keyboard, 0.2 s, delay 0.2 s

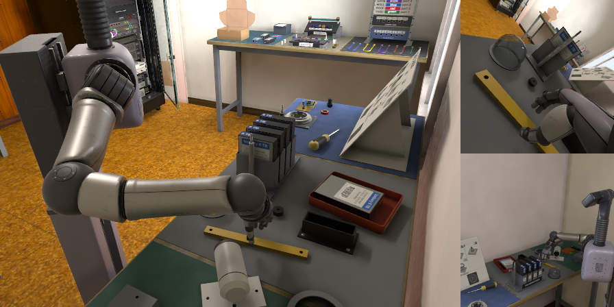R 37 518 553, 0 100 0, 36 0 93, 36, tips 13 15 105, 20 64 105, 5 64 105, -8 34 55. Base. Camera 554, -2 50 87, 100 3 0

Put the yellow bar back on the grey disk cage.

> f7 x8 thumb -1 6 0 index 0 -5 0 middle 0 -5 0
